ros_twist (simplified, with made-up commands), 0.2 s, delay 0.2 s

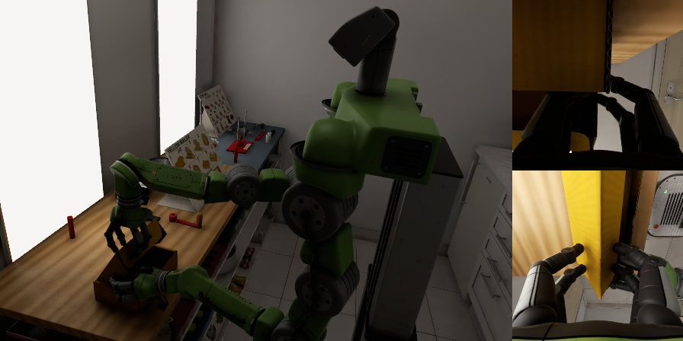R 613 46 165, 8 0 -100, -100 1 -8, 41, tips 19 -27 147, 18 30 147, -18 29 147, -18 -27 147. L 609 108 85, 94 -2 -34, 2 100 0, 3, tips 18 13 145, 18 -7 146, -18 -9 146, -18 4 146. Base. Camera 41 841 848, 23 -89 -40, -95 -29 8

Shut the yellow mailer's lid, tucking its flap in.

right_twist: {linear: {x: 0.002, y: -0.003, z: 0.000}, angular: {x: 0.01, y: -0.22, z: -0.04}}
right_gripper: {position: 0.028}
right_thumb: {thumb_x: 0.000, thumb_y: 0.009, thumb_z: -0.005}
right_index: {index_x: 0.000, index_y: -0.054, index_z: -0.011}
right_middle: {middle_x: 0.000, middle_y: -0.048, middle_z: -0.011}
right_ring: {ring_x: 0.000, ring_y: 0.032, ring_z: -0.010}
left_twist: {linear: {x: -0.172, y: 0.006, z: 0.064}, angular: {x: 0.00, y: 0.00, z: 0.00}}
left_gripper: {position: 0.008}
left_thumb: {thumb_x: 0.000, thumb_y: 0.010, thumb_z: 0.002}
left_index: {index_x: 0.000, index_y: -0.010, index_z: 0.000}
left_middle: {middle_x: 0.000, middle_y: -0.007, middle_z: 0.003}
left_ring: {ring_x: 0.000, ring_y: 0.012, ring_z: 0.001}
cmd_vel: {linear: {x: 0.000, y: 0.000}, angular: {z: 0.00}}
